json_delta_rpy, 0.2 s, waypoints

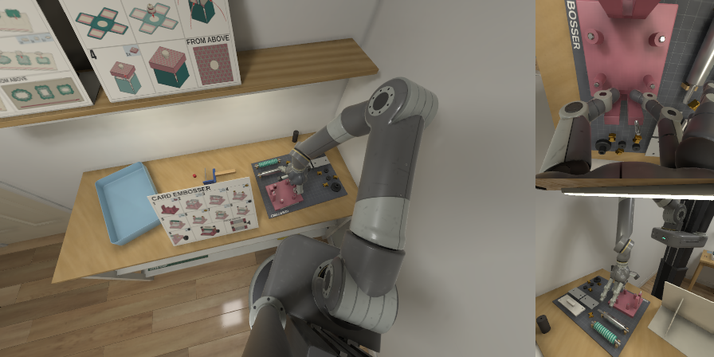R 482 211 77, 0 0 -100, 76 64 0, 16, tips 0 -21 176, 30 124 157, 0 19 178, -30 125 157. Base. Head 20 61. Camera 0 182 976, 46 17 -87, 35 -94 0

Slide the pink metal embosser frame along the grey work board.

{"arm": {"position": {"x": 9.0, "y": -12.5, "z": -0.1}, "rotation": {"roll": 0.0, "pitch": 0.0, "yaw": 0.4}, "thumb": {"thumb_x": 0.0, "thumb_y": 0.3, "thumb_z": 0.2}, "index": {"index_x": 0.0, "index_y": 0.3, "index_z": -0.3}, "middle": {"middle_x": 0.0, "middle_y": 0.3, "middle_z": 0.1}, "ring": {"ring_x": 0.0, "ring_y": 0.5, "ring_z": -0.2}}}
